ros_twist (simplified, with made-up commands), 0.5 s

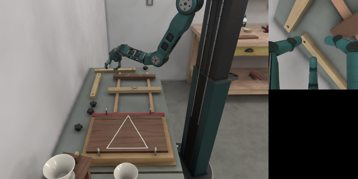R 414 -463 105, 32 -39 -86, 5 92 -40, 52, tips 0 -35 152, 30 17 153, -30 17 153. Base. Camera 603 925 739, -22 -83 -52, -97 26 -1

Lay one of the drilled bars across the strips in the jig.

twist: {linear: {x: -0.001, y: 0.000, z: -0.001}, angular: {x: 0.00, y: 0.00, z: 0.00}}
gripper: {position: 0.053}
thumb: {thumb_x: 0.000, thumb_y: 0.000, thumb_z: 0.000}
index: {index_x: 0.000, index_y: 0.000, index_z: 0.000}
middle: {middle_x: 0.000, middle_y: 0.000, middle_z: 0.000}
cmd_vel: {linear: {x: 0.136, y: -0.014}, angular: {z: -0.445}}
